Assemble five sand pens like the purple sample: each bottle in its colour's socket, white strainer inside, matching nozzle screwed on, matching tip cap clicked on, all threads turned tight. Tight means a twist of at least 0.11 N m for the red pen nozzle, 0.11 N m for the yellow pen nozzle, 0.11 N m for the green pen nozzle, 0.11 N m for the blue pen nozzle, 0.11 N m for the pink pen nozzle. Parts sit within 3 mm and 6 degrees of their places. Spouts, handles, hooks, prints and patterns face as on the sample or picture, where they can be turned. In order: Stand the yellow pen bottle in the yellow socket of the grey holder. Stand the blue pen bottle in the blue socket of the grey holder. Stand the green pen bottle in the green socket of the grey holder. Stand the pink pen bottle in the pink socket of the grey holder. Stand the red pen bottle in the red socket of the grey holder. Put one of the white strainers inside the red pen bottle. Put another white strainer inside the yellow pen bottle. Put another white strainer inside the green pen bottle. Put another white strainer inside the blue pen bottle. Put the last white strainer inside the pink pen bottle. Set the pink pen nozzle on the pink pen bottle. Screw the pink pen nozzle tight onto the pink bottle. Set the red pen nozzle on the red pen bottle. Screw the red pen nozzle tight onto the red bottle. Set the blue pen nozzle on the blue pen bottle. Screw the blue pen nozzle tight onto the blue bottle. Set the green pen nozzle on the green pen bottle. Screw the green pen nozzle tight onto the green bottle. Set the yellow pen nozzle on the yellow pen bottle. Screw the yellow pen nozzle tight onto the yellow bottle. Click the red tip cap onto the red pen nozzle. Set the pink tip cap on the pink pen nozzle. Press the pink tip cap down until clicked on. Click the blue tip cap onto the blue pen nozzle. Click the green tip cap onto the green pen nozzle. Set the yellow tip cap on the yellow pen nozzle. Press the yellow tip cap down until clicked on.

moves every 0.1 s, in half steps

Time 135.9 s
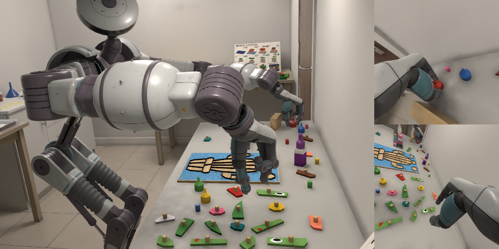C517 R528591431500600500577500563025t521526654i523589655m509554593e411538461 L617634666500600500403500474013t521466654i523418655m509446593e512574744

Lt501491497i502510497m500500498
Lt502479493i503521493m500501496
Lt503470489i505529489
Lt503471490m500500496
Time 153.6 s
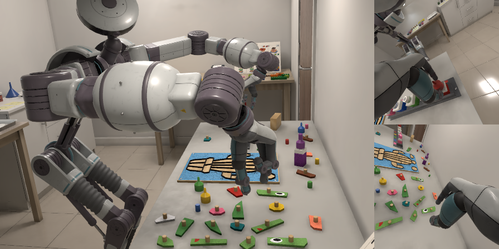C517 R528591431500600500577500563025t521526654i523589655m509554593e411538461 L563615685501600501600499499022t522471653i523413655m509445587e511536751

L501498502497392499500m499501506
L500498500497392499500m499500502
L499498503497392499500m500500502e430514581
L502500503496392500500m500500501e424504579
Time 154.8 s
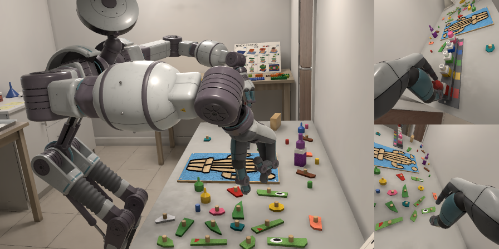C517 R528591431500600500577500563025t521526654i523589655m509554593e411538461 L564615686499600501455499589020t522470653i523413655m508446593e474539786

L500498500499434498500
L497500499499434498500e480496510
L500498500501434497500
L500498500501434497500
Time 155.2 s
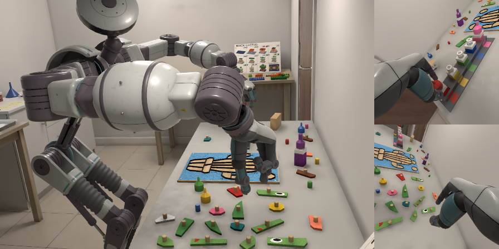C517 R528591431500600500577500563025t521526654i523589655m509554593e411538461 L563615686499600500420499560020t522470653i523413655m508446593e471538788

L500500500501432497500e510492494
L498500501502428499500
L499500498502422499500
L499500498502414499500
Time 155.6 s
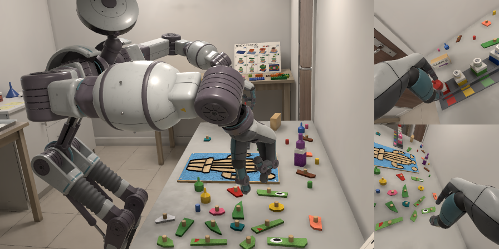C517 R528591431500600500577500563025t521526654i523589655m509554593e411539461 L563615686499600500401499515020t522470653i523413655m508446593e475537785

L502500499502406499500e574478448
L499498498502400499500
L501498497502394499500e596472420
L499500498503392501500
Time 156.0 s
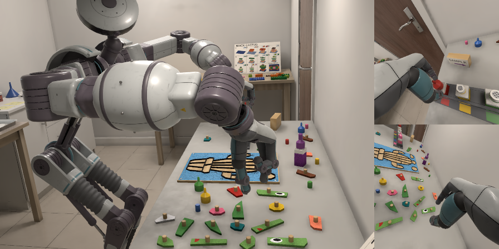C517 R528591431500600500577500563025t521526654i523589655m509554593e411538461 L563615686500600498413499450020t522470653i523413655m508446593e490533774

L501500497503398501500e588486413
L499500498506434501500
L500498500506472501500
hold
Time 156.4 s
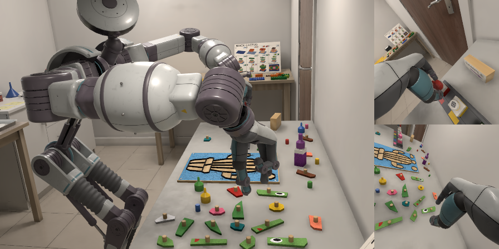C517 R528592431500600500577500563025t521526654i523589655m509554593e411539461 L563615685501600500446500416020t522470653i523413655m508446593e501531763

L498500501
hold
Lt500496500i500503500
L500500500500502500500t500495500i501507500
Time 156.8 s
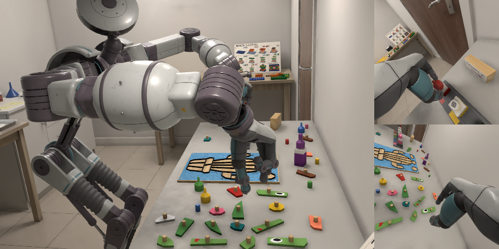C517 R528591431500600500577500563025t521526654i523589655m509554593e411539461 L563615685500600500447500416019t522469653i523414655m508446593e502531763

L498500501500504500500t500495500i500505500
Lt499495500i500505500
L501500502500518500500t500499500i499500500
L503500501500546500500t500491497i501511497m500500498
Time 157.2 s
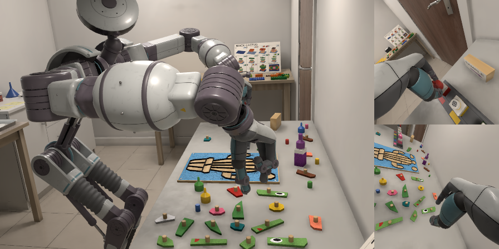C517 R528591431500600500577500563025t521526654i523589655m509554593e411539461 L563615686500600500442500418013t522465654i523418655m508446593e501531764

L501502502500570500500t502480493i504522493m500501496
L499502503500580500500t503471490i505530489
L499502503498582501500m500500496
L500502500497582499500m500500496
